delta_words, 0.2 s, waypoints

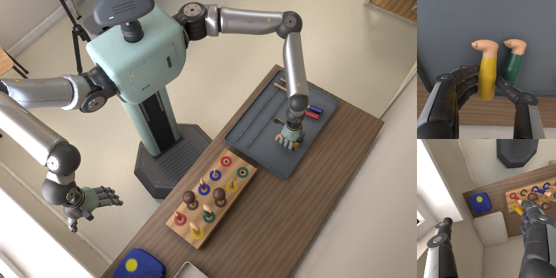R -403 992 249, 0 100 0, 77 0 64, 126, tips 0 -75 145, 23 74 147, 0 74 147, -23 74 147. L 279 1406 657, 7 100 -6, 64 0 77, 27, tips 0 23 145, 23 -20 146, 0 -21 147, -23 -21 147. Base. Camera 1454, -6 90 44, 100 6 0

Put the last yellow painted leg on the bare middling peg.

R right 0i500500500m500500500r500500500 L left 7 up 12 near 6 ccw 3 tipleft 5 close 15t500487495i500506498m500507498r500508498 B500500500
